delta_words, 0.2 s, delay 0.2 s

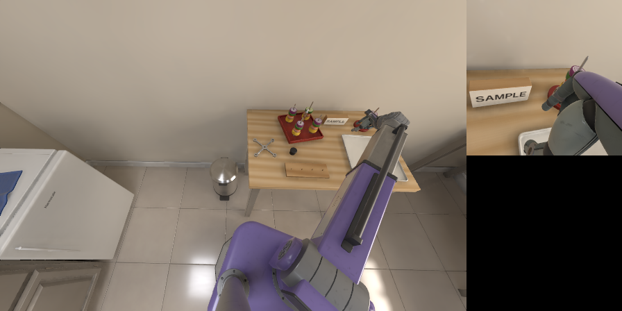R 662 694 609, -26 94 23, 65 0 76, 27, tips 15 16 122, 15 79 123, 7 36 85, -9 31 78, -18 33 69. Base. Camera 810, 0 85 52, 100 0 0

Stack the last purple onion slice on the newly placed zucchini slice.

R right 90 down 25 near 61 tipnear 2 tipright 2t500500500i499499500m499500501l500500502 B500500500
